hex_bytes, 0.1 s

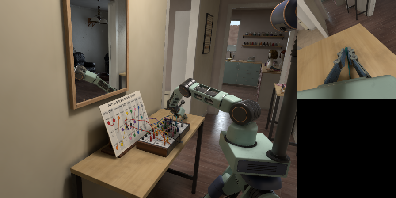R 332 629 1672, 53 57 63, 77 0 -64, 11. Base. Camera 1450, 1 28 96, 100 -3 0

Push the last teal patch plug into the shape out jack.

8528067CB800800800FFF800800800
